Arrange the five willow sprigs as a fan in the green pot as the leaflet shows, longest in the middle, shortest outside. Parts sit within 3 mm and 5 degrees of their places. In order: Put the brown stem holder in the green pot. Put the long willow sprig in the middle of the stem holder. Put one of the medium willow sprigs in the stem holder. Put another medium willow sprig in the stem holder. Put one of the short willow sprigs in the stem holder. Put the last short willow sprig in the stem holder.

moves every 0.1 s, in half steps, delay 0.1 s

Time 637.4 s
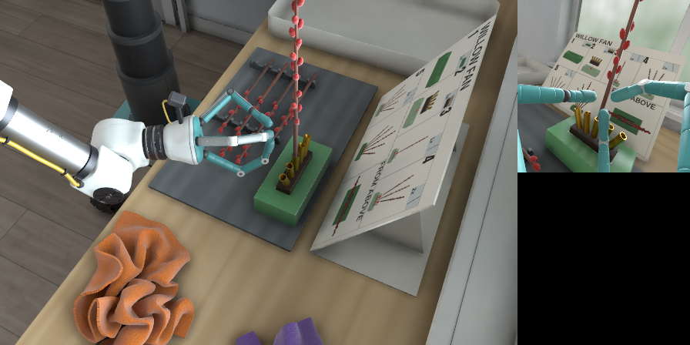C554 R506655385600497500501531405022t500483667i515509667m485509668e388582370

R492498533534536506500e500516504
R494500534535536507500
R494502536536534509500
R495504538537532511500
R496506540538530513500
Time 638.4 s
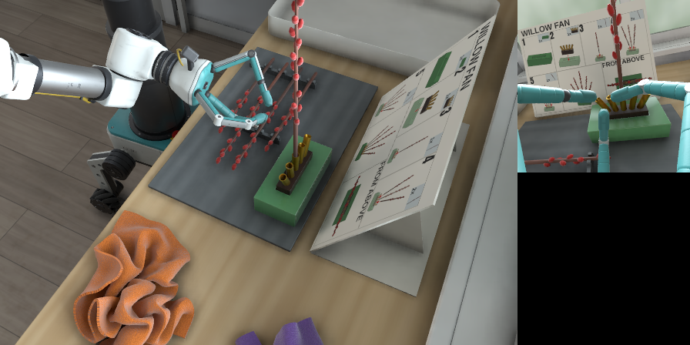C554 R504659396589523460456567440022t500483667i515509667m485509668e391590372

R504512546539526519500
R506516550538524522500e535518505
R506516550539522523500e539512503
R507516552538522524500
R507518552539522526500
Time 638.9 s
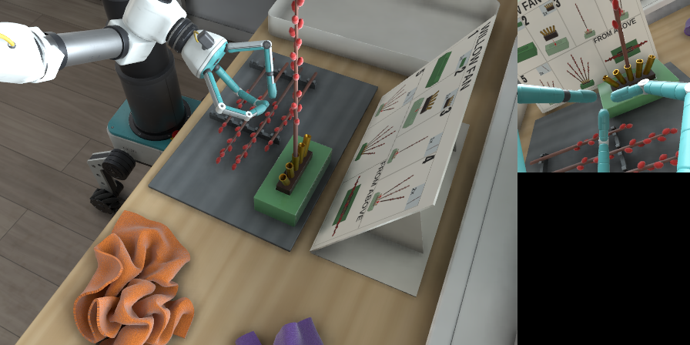C554 R504665406575550456436572473022t500483667i515509667m485509668e400595374

R510520552537520527500
R510522552537520527500
R510522552535520528500
R511524554536520530500
R511524554535520532500
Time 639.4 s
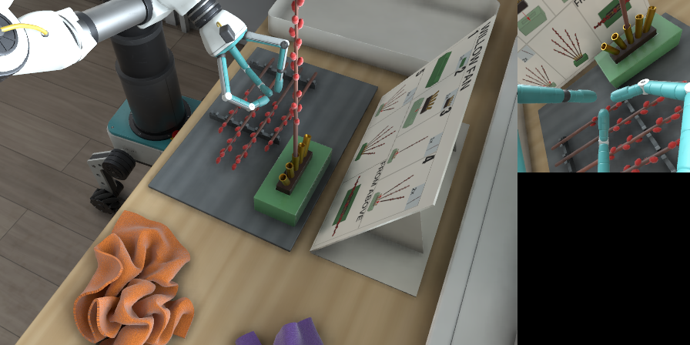C554 R505671415559571461422563499022t500483667i515509667m485509668e408598375

R514524555535520532500
R513526553534520534500
R515528554534520534500
R513528553532520535500
R515528554532520535500
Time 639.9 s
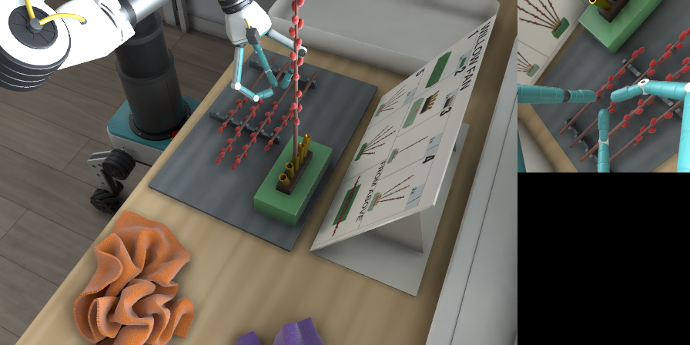C554 R506678427535590475412541524022t500483667i515509667m485509668e421600379

R515530554532520535500
R514530552529518534500
R512528548528516532500
R510522541522514526500
R508514530517510520500
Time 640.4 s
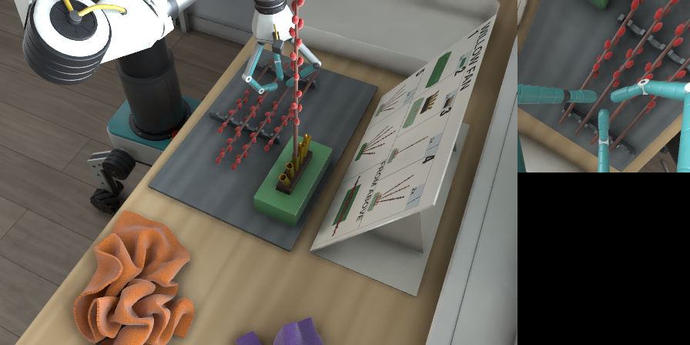C554 R507685439509599492410512542022t500483667i515509667m485509668e433603384

R504508519510506513500
R502502511
R499500505
hold
hold
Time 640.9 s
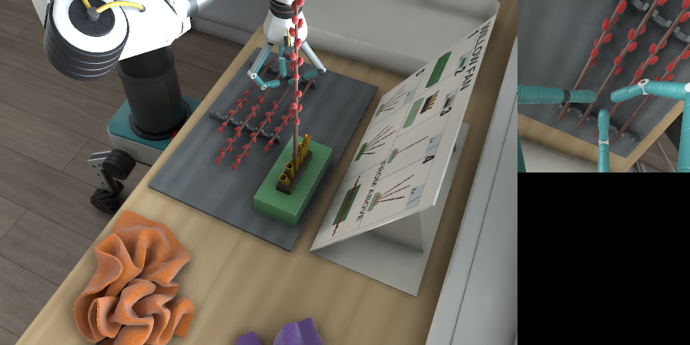C554 R508688443500600500412500547022t500483667i515509667m485509668e437604386

R498504501
R498510501
R497522499
R497530499
R499534498501502497500
R500530500
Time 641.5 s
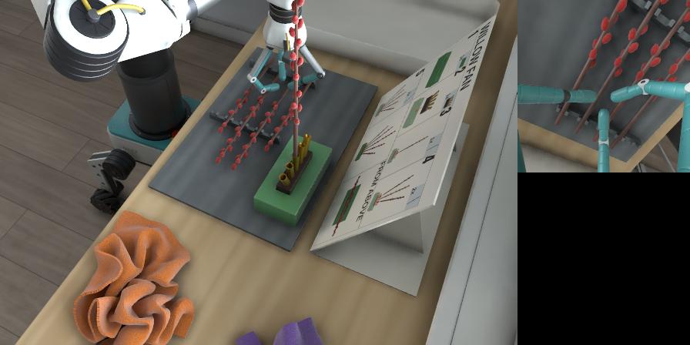C554 R508691443499600500412499547022t500483667i515509667m485509668e437605387

R498522501
R499512503
R499506503
hold
hold
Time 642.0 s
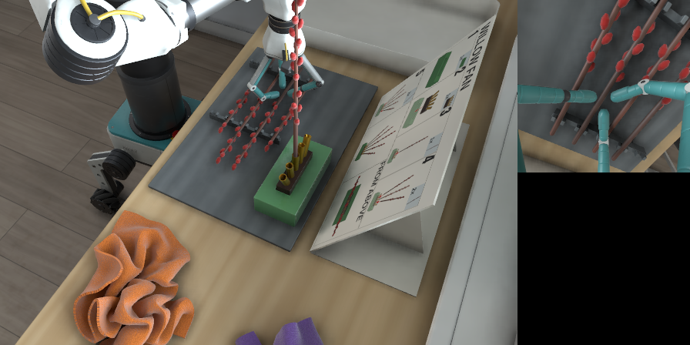C554 R508696442501600501412500547022t500483667i515509667m485509668e436607387

hold
hold
hold
R499498503500500500500t500505500i496498500m504497500
R500498504
R500498504t500505500i496498500m505497500
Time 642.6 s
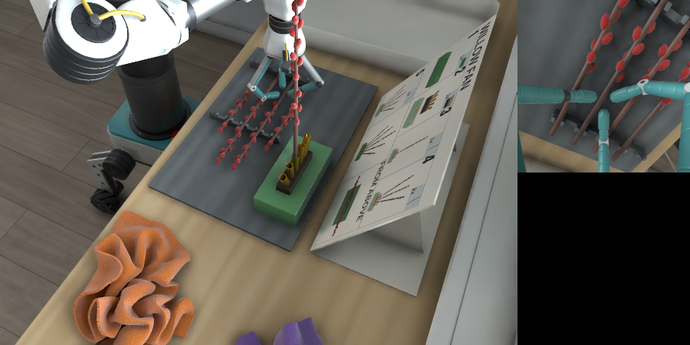C554 R508696442500600500412500547019t500484667i514508667m486508668e436607388

Rt500501500i496498500m505498500
Rt500499500i496498501m505498500
Ri496498501m505497500
Ri496497500m504497500
Ri495497500m504497500
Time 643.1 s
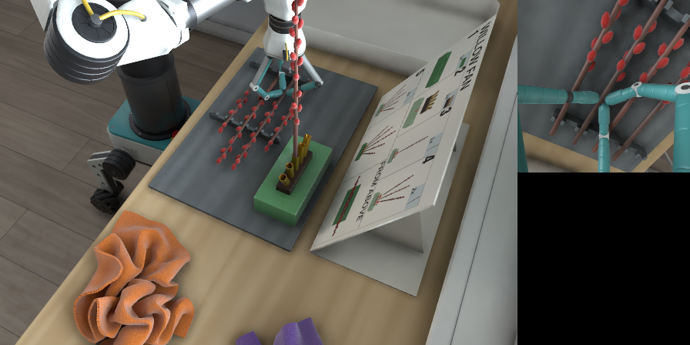C554 R508696443500600501412500547007t500486668i507505668m494504668e436607388

Rt500503498i498499498m502499498
Rt500506497i495497496m505497496
R499496503t500508496i492496494m508496494
R499494503t500507496i492495494
R499486503498500501500t500507496m509495494
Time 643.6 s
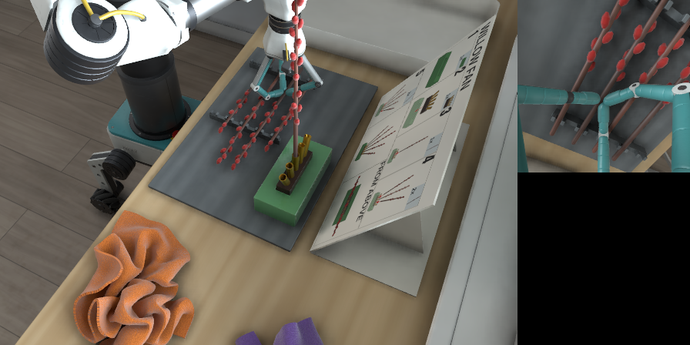C554 R508696443500600501412500547004t500488667i505503668m495503667e436607388

R499476503495500503500
R500464504491500505500
R500456504487500505500
R501458506487500505500
R500466504488500507500
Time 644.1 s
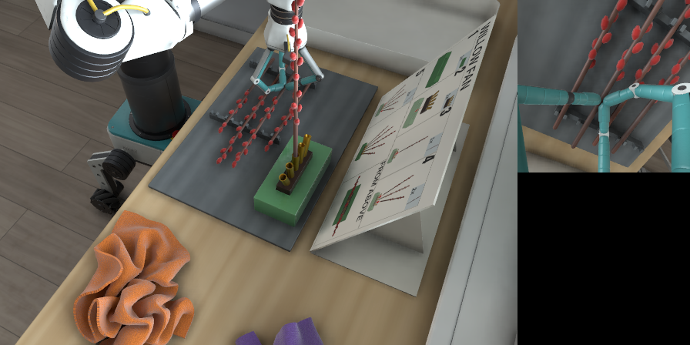C554 R508691443498600497412500547002t500489666i505503667m496503667e439605388

R500480504
R499488503
hold
hold
Ri492495495m507494496
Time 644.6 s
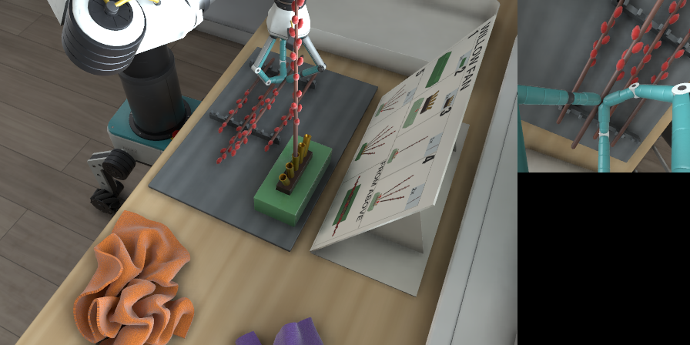C554 R508687443495600492412500547002t500489666i505503667m496503667e443604389

hold
R501498502499498498500
R504496502497494499500
R511490503495486499500
R519486505493478500500
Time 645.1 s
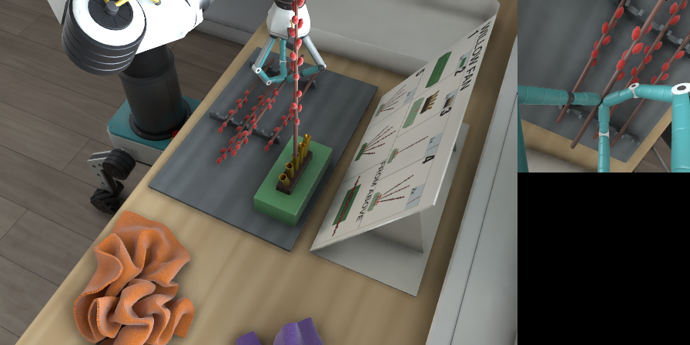C554 R508687443496599491411500546002t500489666i505503667m496503667e443604389

R527480507488470500500
R534476506486462499500
R536472506483458499500
R538472505482456497500
R536472506483456494500
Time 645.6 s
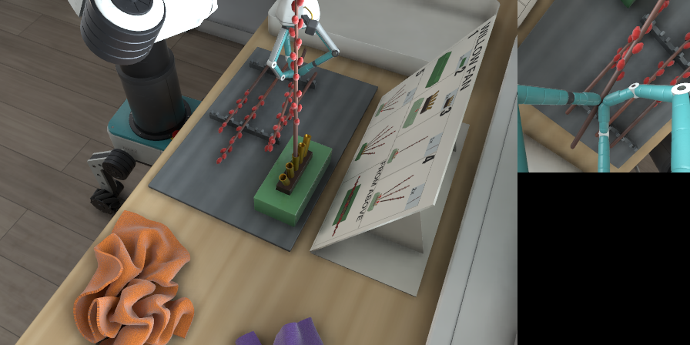C554 R515682443500598482403504523002t500489666i505503667m496503667e450601392

R535472505482454492500
R534472503482454492500
R533470501482456490500
R532470500482456490500
R530470499481456488500
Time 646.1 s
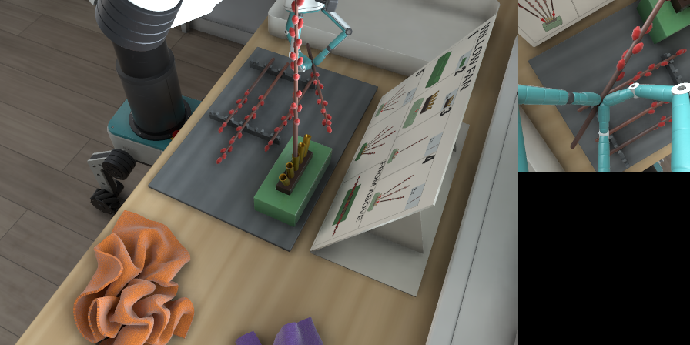C554 R523677442513595471401510490002t500489666i505503667m496503667e456597394

R527470495480458486500
R525470492479458484500
R523470489481460483500
R521470485480460482500
R517470481479462480500
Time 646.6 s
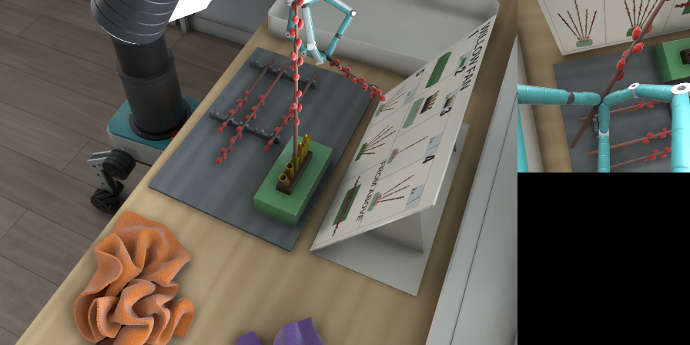C554 R530670440532588465410516459002t500489666i505503667m496503667e456592392

R513470478477464477500
R510468473474468476500
R505468469473470474500
R500470465470472473500
R494472459469476472500
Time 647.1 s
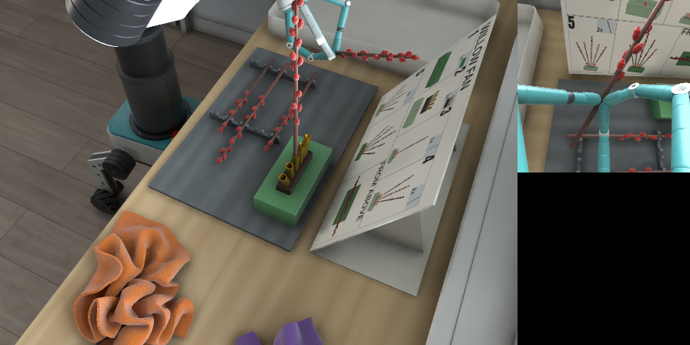C554 R535664434555574461427521435002t500489666i505503667m496503667e451589387

R488472456468480473500
R483472452467484471500m506493496
R479472449465486472500
R476472444462490471500
R473474442459494473500m508495495
